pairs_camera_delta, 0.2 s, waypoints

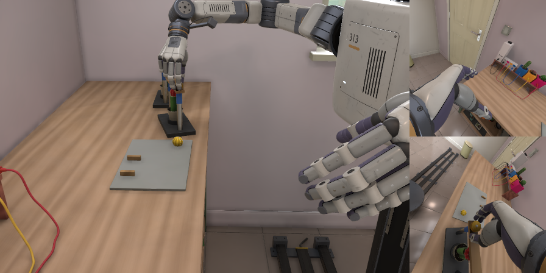R -79 -163 1179, 0 91 42, -22 41 -89, 35, tips 15 21 125, 23 71 125, 7 72 125, -10 41 66, -22 39 59. L 134 20 406, -66 38 65, 54 -36 76, 96, tips 15 12 123, 21 -106 124, 4 -106 125, -13 -107 122, -28 -104 102. Base. Camera 513, 0 -91 -42

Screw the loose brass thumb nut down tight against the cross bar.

R: position x=+0 y=+0 z=+0 rotation rx=-0.2 ry=-17.8 rz=-8.0 thumb thumb_x=+0 thumb_y=+0 thumb_z=+0 index index_x=+0 index_y=-1 index_z=+0 middle middle_x=+0 middle_y=+0 middle_z=+0 ring ring_x=+0 ring_y=+0 ring_z=+0 little little_x=+0 little_y=+0 little_z=+0 | L: position x=+0 y=+0 z=+0 | base forward=+0 left=+0 turn_left=+0.0
